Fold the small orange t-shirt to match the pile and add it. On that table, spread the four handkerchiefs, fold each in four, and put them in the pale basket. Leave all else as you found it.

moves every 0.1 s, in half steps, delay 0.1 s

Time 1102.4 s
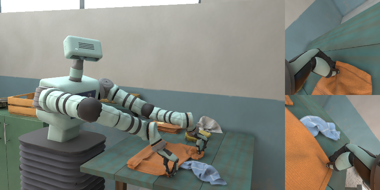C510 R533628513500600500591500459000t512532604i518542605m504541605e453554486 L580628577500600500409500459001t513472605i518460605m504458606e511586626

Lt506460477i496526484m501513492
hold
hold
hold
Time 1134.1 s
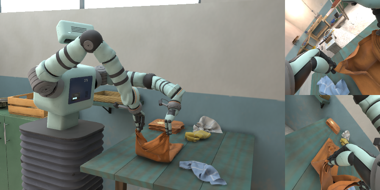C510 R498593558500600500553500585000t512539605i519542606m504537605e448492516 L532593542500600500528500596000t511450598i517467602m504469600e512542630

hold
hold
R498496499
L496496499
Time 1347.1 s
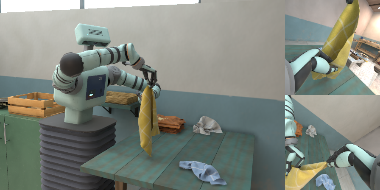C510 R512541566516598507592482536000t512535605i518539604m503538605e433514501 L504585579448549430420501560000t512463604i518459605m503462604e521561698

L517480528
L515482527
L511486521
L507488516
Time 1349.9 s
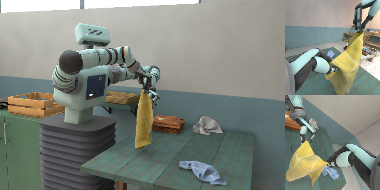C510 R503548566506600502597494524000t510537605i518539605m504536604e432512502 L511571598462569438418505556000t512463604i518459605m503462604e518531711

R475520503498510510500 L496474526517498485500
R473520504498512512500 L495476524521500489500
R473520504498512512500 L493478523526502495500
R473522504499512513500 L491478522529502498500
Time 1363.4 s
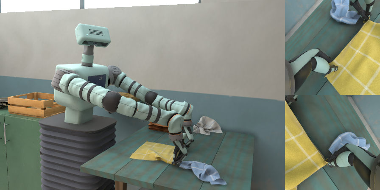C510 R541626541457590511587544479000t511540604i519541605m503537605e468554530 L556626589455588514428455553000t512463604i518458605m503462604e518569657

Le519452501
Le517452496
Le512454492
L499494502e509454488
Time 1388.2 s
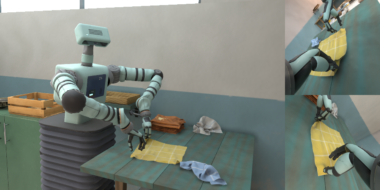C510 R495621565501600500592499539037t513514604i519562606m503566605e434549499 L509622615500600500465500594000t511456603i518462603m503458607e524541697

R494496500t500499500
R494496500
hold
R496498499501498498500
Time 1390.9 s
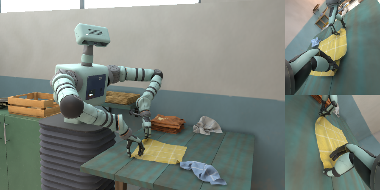C510 R494628565502600501592498540034t512514605i518561605m504561605e433555500 L509622615500600500465500594000t511456603i518462603m503458607e524541697

R502500501t500505500i500495500m500495500
R502500501i500495500m500495500
R501500503t500506500i500495500m500495500
R501500503t500506500i500495500m500494500
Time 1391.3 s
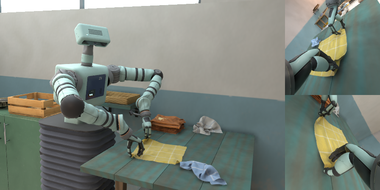C510 R494628565501600501592499540027t512516605i518555605m504556606e433554500 L509622615500600500465500594000t511456603i518462603m503458607e524541697

Rt500507500i500495500m500494500
R502500501t500507500i500495500m500494500
Rt500508500i500494500m500494500
R501500503t500508500i500494500m500494500
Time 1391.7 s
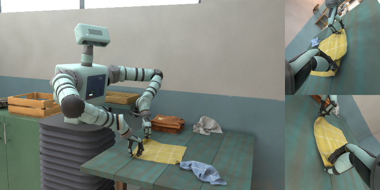C510 R495628565501600501592498540016t512520605i518549606m504548606e434554500 L509622615500600500465500594000t511456603i518462603m503458607e524541697

R501500503t500509499i500494500m500494500
R501502503t501510499i500494499m500494499
R501502503t501509499i500493498m500494499
R502500501t501508499m500495499
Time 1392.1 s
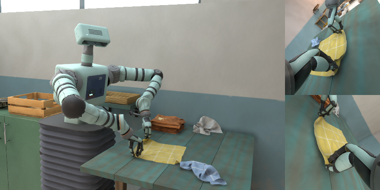C510 R495628566501600501592498540001t512528605i518542605m504541605e434555500 L509622615500600500465500594000t511456603i518462603m503458607e524541697

Rt500508499m500497500
Rt500507499
Rt500508500
Rt500506498i499500500m500498499
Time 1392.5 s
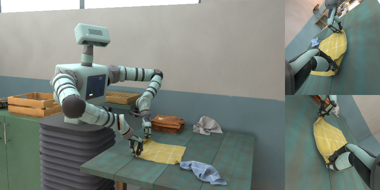C510 R496628566502600501592498540000t513530606i519541605m503539606e434555500 L509622615500600500465500594000t511456603i518462603m503458607e524541697

Rt501511496i499496499m500496498
Rt501513495i499493498
hold
Rm501496498
hold
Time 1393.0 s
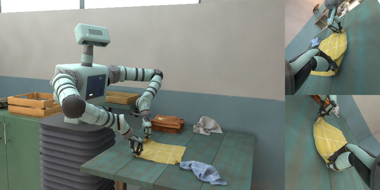C510 R496628566502600501592498540000t513532605i519541605m503539606e434555500 L509622615500600500465500594000t511456603i518462603m503458607e524541697

hold
R497496501
R497492501 L499496502
R498488499500502500500 L500494500
R498484499e506484500 L500492500e502488494
R498482499499502502500 L502490501
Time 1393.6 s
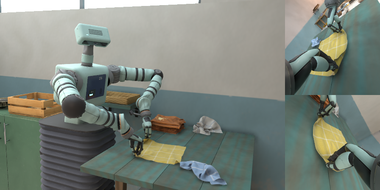C510 R496626565502600501592498539000t513532605i519541605m503539606e435553500 L509622615500600500465500594000t511456603i518462603m503458607e524539697

R498480499 L502490501
R498480499 L504490500
R500480500499500502500 L504490500
R502478501500502504500 L504488500501500503500
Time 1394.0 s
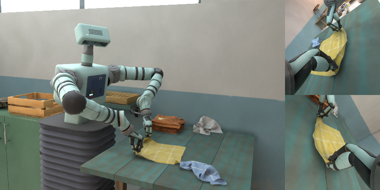C510 R496623565501600500592499539000t513532605i519541605m503539606e435549500 L510620615500600500465500594000t511456603i518462603m503458607e524537697

R504478500502502505500 L505486498502500505500
R505478498502500505500 L508486497502500505500
R506476496502500505500 L510484497502500505500
R508474497502502507500 L511480498504500506500
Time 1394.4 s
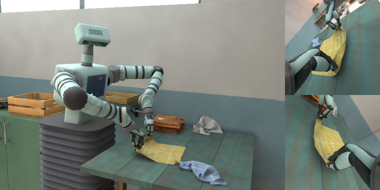C510 R497618565497600502592502538000t513532605i519541605m503539606e437544500 L512617614496600501465498593000t511456603i518462603m503458607e524532696

R510476497502502505500 L511480498504500506500
R509480499503502503500 L510484497
R504486500501500503500 L507488498501500503500
R500492500
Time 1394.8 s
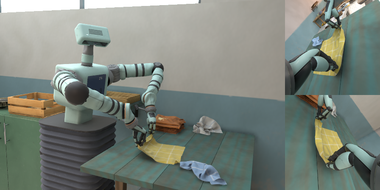C510 R499614564493600504593505537000t513532605i519541605m503539606e438540500 L514614614493600503465494593000t511456603i518462603m503458607e524527694

hold
hold
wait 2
R505492498501500503500 L505492498499498502500
R512488496 L512484496501498503500
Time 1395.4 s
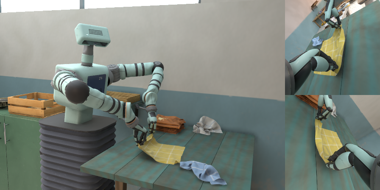C510 R499614564492600504593506537000t513532605i519541605m503539606e438539500 L515614614492600504464494593000t511456603i518462603m503458607e524526694

R520484493502498505500 L520480493504498506500
R525482490503498508500 L528476489503498508500
R530482490503498508500 L530476488503496508500
R530484490503498508500 L532480489506496507500
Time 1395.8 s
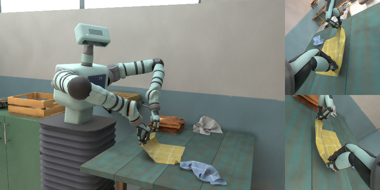C510 R504610562487599506592510539000t513532605i519541605m503539606e442535502 L520609612487599505463490592000t511456603i518462603m503458607e524518689

R530486490504498506500 L532484489504496506500
R530490488504498506500 L532488489503496508500
R533496487505498508500 L533496487505496508500e503498471
R533500487505498510500 L536500486505496508500e508520484
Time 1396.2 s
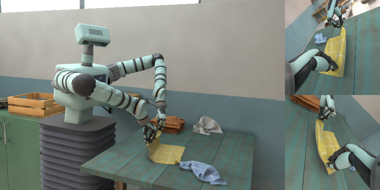C510 R512608559481598509590514541000t513532605i519541605m503539606e446534504 L528607609480598509461484591000t511456603i518462603m503458607e523513682

R535502488505498510500 L537502489506498511500
R537502489505498510500 L536502486506498511500
R535504488505498510500 L534504485505498510500
R530506488506498511500 L532506489505498510500
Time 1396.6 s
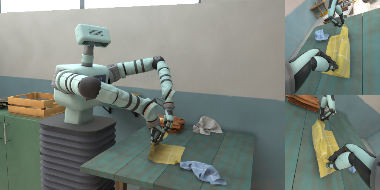C510 R520610556472595512588520543000t513532605i519541605m503539606e451538508 L536608606472595513461476589000t511456603i518462603m503458607e525521680

R528506489505498508500 L528506489505498510500
R525506490504498506500 L526506489503498508500
R523508492504498506500 L525508490502498505500
R522510493502498505500 L523512492503496503500
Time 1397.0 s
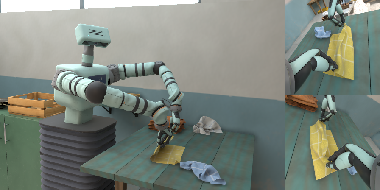C510 R526612554465592516586524546000t513532605i519541605m503539606e456544513 L543610603465592516462471588000t511456603i518462603m503458607e526528677

R520512493501498503500 L521514491503498503500
R520512493501498503500 L521514491503498503500
R520514493503498503500 L520516493503498503500
R518516492503500503500 L519518495503498503500
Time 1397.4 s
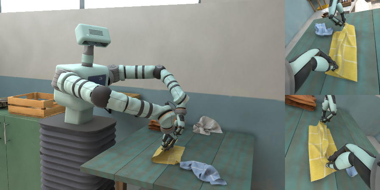C510 R531615552462591517584526548000t513532605i519541605m503539606e461549518 L548614601461590517461467586000t511455603i518462603m503458607e527534672

R516516493500500504500 L517520494503498503500
R512516496500498504500 L514522492501498503500
R508514497501498503500 L508518495501498503500
R503510497502500501500 L504510500
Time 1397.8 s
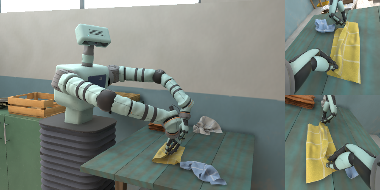C510 R535619551458589519582528549000t513532605i519541605m503539606e465553524 L552619599458589519462464585000t511455603i518463603m503458607e526541667

L500504500500500500500
R497498501
hold
hold
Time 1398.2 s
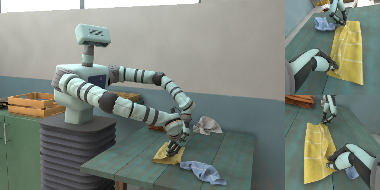C510 R535621550458589520582528549000t513532605i519541605m503539606e466554525 L553620599457588519461463585000t511455603i518463603m503458607e526542666

R499500502 L499500502
R502504501 L500504500
R503508499 L500508500
R505510498 L502512501
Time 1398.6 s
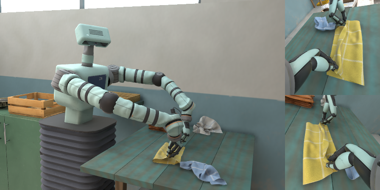C510 R536622550458589520582528549000t513532605i519541605m503539606e467555527 L553622599457588519462463585000t511455602i518463603m503458607e526543666

R504512500 L502514501
R502512501 L502512501
R502508501 L500508500
R500504500 L500506500
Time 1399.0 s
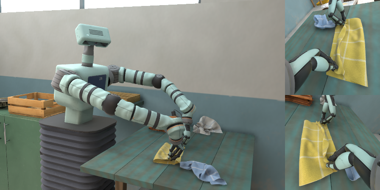C510 R538625550458589520582528549000t513532605i519541605m503539606e469558532 L554625599457588519462463585000t511455602i518463603m503458607e526546664

hold
hold
hold
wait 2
R495494502
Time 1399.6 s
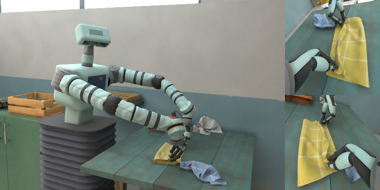C510 R538626550458589519582528549000t513532605i519541605m503539606e469558532 L554626599457588519462464585000t511455602i518463603m503458607e525547664

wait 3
Rt501510497i498496499m500498499 Lt506474483i498515491m502514491
Rt500500499i499505501m500508500 Lt503494495i499500498m501499497
Rt500490499i500516501m500515500 Lt502518502i501481503m501485499
Rt500486499i500515500m500517500 Lt502529503i501479502m501482499
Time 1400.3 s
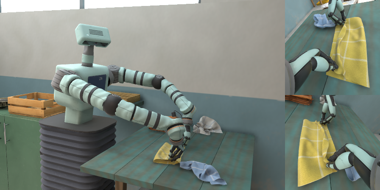C510 R538626550458589519582528549000t512531605i518543606m503543606e469558532 L554626599457589519461464585000t511454601i518460603m503455606e525547664

Rt500487500i500514499m500514500 L496496500t502534504i500481502m501483499
Rt500493500i500509499m500509500 Lt502525501i499486501m501488499
Lt500509500m500495500
Lt500501500i500496500
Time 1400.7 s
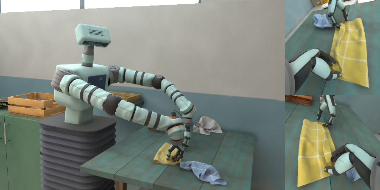C510 R538626550458589519582528549029t513518605i518560605m503560606e469558532 L554626599457589519461464585037t513487604i518438606m504436605e526547664

hold
hold
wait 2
R495496502499500497500 L497496501499500497500
R497496503498500495500 L499496502498500495500
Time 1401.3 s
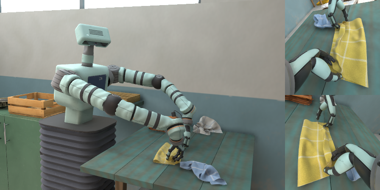C510 R538626550459589519583528549031t513518605i518561605m503561606e468558531 L554626599458589518461464585038t513486605i518436606m504436605e526546664

R497496501496498494500 L499496502498500493500
R500494500496500494500 L500496500497500492500
R500494500498500493500 L501496498496500494500
R500496500498500493500 L503496499498500495500
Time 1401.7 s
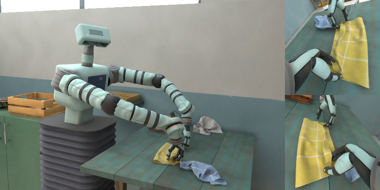C510 R539625550463591517584525549031t513518605i518561605m503561606e467557529 L555626599463591516460468586038t513486605i518436606m504436605e526545666

R502496501497500492500 L503496499498500493500
R503496499497500492500 L503496499497500492500
R503494497497500492500 L505494498495500490500
R504494495495500490500 L510494497494500487500
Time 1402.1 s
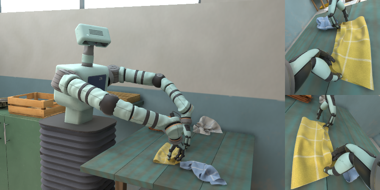C510 R541625549468594514585521548031t513518605i518561605m503561606e466557527 L557626598468594514458473586038t513486605i518436606m504436605e526544667

R507494494495500490500 L513494499492500486500
R507494492495500490500 L513496501492500486500
R504492495494500489500 L512494502494500487500
R500490496494502489500 L507492503494504487500
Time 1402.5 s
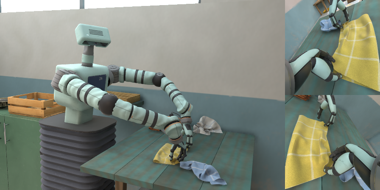C510 R543625547476596511587516547031t513518605i518561605m503561606e465556525 L561625598478597510456481588038t513486605i518436606m504436605e526543669

R494484498494502487500 L500484504494508489500
R490472498494502487500 L498472506494512489500
R488460498494502487500 L496462505493516491500
R484454496494502487500 L497458507493518491500
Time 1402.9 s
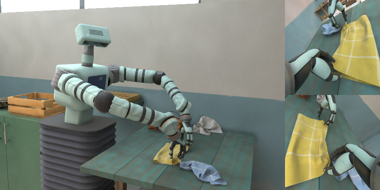C510 R542620546486599506589510545031t513518605i518561605m503561606e460551518 L561620598487599506462490592038t513486605i518436606m504436605e527540674

R482450497494504487500 L497462507493518491500
R479454494495504490500 L495472507493518491500
R476460491497506492500 L493480506494522493500
R468466488498512495500 L491486507495528496500
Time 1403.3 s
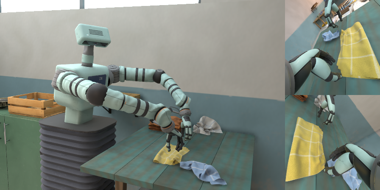C510 R538610544495600502591504542031t513518605i518561605m503561606e454542510 L561614599494600502477496597038t513486605i518436606m504436605e527540680

R458466486499514497500 L486490508497530497500
R450468480499514497500 L481494510497530497500
R439470474499514497500 L476494512496532499500
R432472471498514499500 L473494513496532499500
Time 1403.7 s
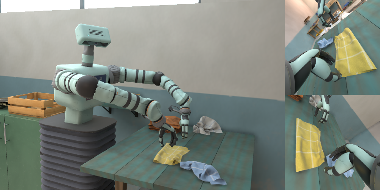C510 R528604540498600502595501531031t513518605i518561605m503561606e443533503 L558613601497600501501499600038t513486605i518436606m503436605e526544684

R424474468498514499500 L471494514497530497500
R417476465498514499500 L468496516497530497500
R422478468498512499500e431472479 L471496514496528499500
R437484473498508499500 L476496512498522499500
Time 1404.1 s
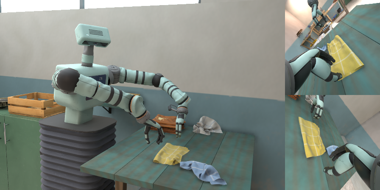C510 R511599532500600500598500521031t513518605i518561605m503561606e427527496 L551613604499600498524502597038t513486605i518436606m503436605e525547687

R460490482500506500500 L484498509498512499500
R483498493 L492500505
L499498502500502500500
hold
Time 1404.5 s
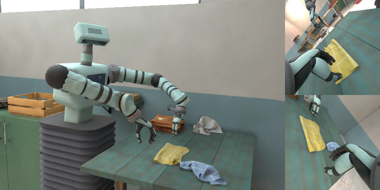C510 R506598530501600500598499518031t513518605i518561605m503561606e422525495 L549613605500600498529502596038t513486605i518436606m504436605e525547688

hold
hold
L498502499t499501500i500498500m500498500
L501512496500502500500
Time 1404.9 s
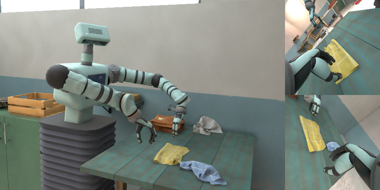C510 R506598530500600500598500518031t513518605i518561605m503561606e422525495 L550613605500600498530502595038t513486605i518435606m503435605e525548688

L503522493500504500500i500499500m500499500
L504526489500506500500t500501500
L504524491500506500500
L502524494501506498500
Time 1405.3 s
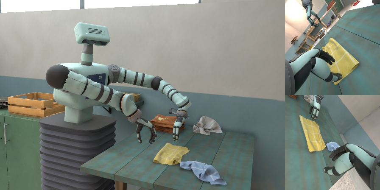C510 R506598530500600500598500518031t513518605i518561605m503561606e422525495 L551619603499600498534502594041t513487605i518434605m503434605e525553683

L501520496
L498516499500502500500
L497516501
L499516502
